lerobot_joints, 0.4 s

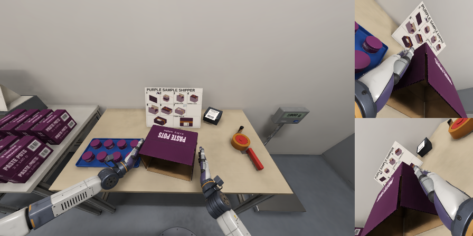R joints -23 15 -25 118 -42 -17 141, 437 -59 124, 59 80 -9, 78 -59 -19, 28, tips 56 104 75, 26 141 100, 5 153 102, -17 142 101, -39 121 88. L joints 9 56 -52 107 67 12 74, 479 139 121, 23 -97 -9, -95 -24 20, 27, tips 56 -104 74, 27 -144 97, 4 -148 109, -17 -145 97, -40 -123 85. Torso joints 752. Base. Head 0 43. Camera 133 0 689, 73 0 -68, 0 -100 0
{"right_j1.pos": -23.4, "right_j2.pos": 14.9, "right_j3.pos": -24.7, "right_j4.pos": 118.4, "right_j5.pos": -41.7, "right_j6.pos": -16.5, "right_j7.pos": 141.2, "right_grip.pos": 30, "right_thumb_x.pos": 55.7, "right_thumb_y.pos": 103.7, "right_thumb_z.pos": 74.8, "right_index_x.pos": 26.1, "right_index_y.pos": 140.9, "right_index_z.pos": 100.3, "right_middle_x.pos": 4.6, "right_middle_y.pos": 153.4, "right_middle_z.pos": 102.3, "right_ring_x.pos": -17.3, "right_ring_y.pos": 141.9, "right_ring_z.pos": 101.3, "right_little_x.pos": -39.5, "right_little_y.pos": 120.6, "right_little_z.pos": 88.2, "left_j1.pos": 9.2, "left_j2.pos": 56.2, "left_j3.pos": -51.6, "left_j4.pos": 106.5, "left_j5.pos": 66.9, "left_j6.pos": 11.6, "left_j7.pos": 73.5, "left_grip.pos": 28, "left_thumb_x.pos": 55.8, "left_thumb_y.pos": -103.6, "left_thumb_z.pos": 73.9, "left_index_x.pos": 26.9, "left_index_y.pos": -143.6, "left_index_z.pos": 96.8, "left_middle_x.pos": 4.1, "left_middle_y.pos": -147.7, "left_middle_z.pos": 108.8, "left_ring_x.pos": -17.3, "left_ring_y.pos": -144.9, "left_ring_z.pos": 97.4, "left_little_x.pos": -39.7, "left_little_y.pos": -122.8, "left_little_z.pos": 85.0, "t1.pos": 751.7, "forward.pos": 0.0, "left.pos": 0.0, "turn_left.pos": 0.0, "pan.pos": 0.0, "tilt.pos": 42.9}

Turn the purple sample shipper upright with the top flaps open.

{"right_j1.pos": -22.8, "right_j2.pos": 10.1, "right_j3.pos": -25.9, "right_j4.pos": 116.9, "right_j5.pos": -44.1, "right_j6.pos": -17.6, "right_j7.pos": 139.3, "right_grip.pos": 30, "right_thumb_x.pos": 55.8, "right_thumb_y.pos": 104.0, "right_thumb_z.pos": 75.0, "right_index_x.pos": 26.7, "right_index_y.pos": 143.9, "right_index_z.pos": 95.9, "right_middle_x.pos": 4.6, "right_middle_y.pos": 152.9, "right_middle_z.pos": 102.7, "right_ring_x.pos": -17.6, "right_ring_y.pos": 144.9, "right_ring_z.pos": 97.5, "right_little_x.pos": -40.1, "right_little_y.pos": 122.5, "right_little_z.pos": 85.5, "left_j1.pos": 8.9, "left_j2.pos": 53.8, "left_j3.pos": -50.5, "left_j4.pos": 106.6, "left_j5.pos": 67.2, "left_j6.pos": 9.2, "left_j7.pos": 71.5, "left_grip.pos": 28, "left_thumb_x.pos": 55.7, "left_thumb_y.pos": -103.2, "left_thumb_z.pos": 74.3, "left_index_x.pos": 26.9, "left_index_y.pos": -143.6, "left_index_z.pos": 96.8, "left_middle_x.pos": 4.1, "left_middle_y.pos": -149.5, "left_middle_z.pos": 105.8, "left_ring_x.pos": -17.3, "left_ring_y.pos": -144.2, "left_ring_z.pos": 97.9, "left_little_x.pos": -39.8, "left_little_y.pos": -123.1, "left_little_z.pos": 84.7, "t1.pos": 751.7, "forward.pos": 0.0, "left.pos": 0.1, "turn_left.pos": 0.0, "pan.pos": 0.1, "tilt.pos": 42.9}
